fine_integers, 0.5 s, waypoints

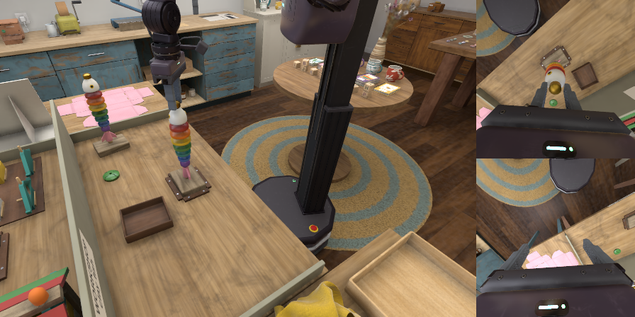R 460 -219 448, 1 -1 -100, -1 100 -1, 110. L 525 341 305, 0 0 -100, 27 96 0, 33. Camera 434 1018 626, -10 -78 -61, -99 12 0
45953,-21885,44786,-93,31358,-81,11000,52467,34104,30542,4351,31103,-24,3282

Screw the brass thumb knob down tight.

45956,-21870,44790,-132,31363,-91,11000,52465,34125,30565,4404,31101,-21,1534
